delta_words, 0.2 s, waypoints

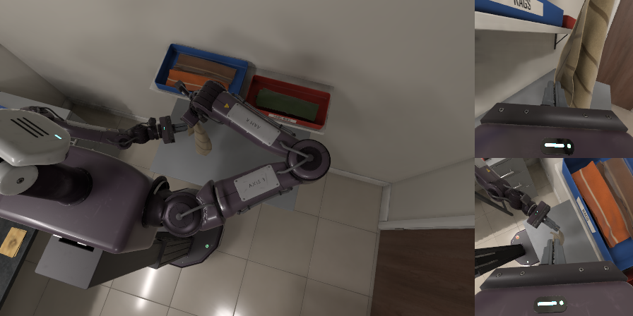R -163 840 405, -35 90 25, 58 0 81, 2. L -211 1046 451, 96 14 24, 24 0 -97, 2. Base. Camera 2041, 0 96 28, 100 0 0

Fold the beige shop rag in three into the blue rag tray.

R right 0 open 1 L right 1 near 2 close 2 B500500500
